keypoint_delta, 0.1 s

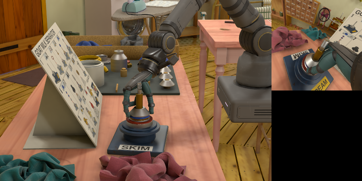R 7 435 1156, 14 92 -36, -92 -1 -39, 38, tips 13 4 105, 13 72 105, 5 37 61. Base. Camera 1343, 0 31 95, 100 0 0

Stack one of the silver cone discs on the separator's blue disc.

R500500500504501502496500498t500497500i500504500m500500500 B500500500
